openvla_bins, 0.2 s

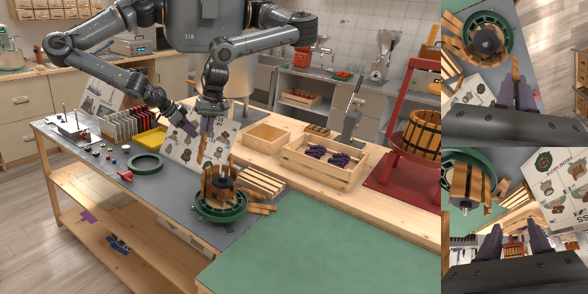R -111 -63 1230, 64 59 49, -23 -46 86, 46. L -56 -53 1083, -20 89 42, -92 -3 -39, 11. Base. Camera 817, 5 -89 -46

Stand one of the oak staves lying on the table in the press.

128 128 128 128 128 128 124 124 133 112 133 135 112 16 128 128 128
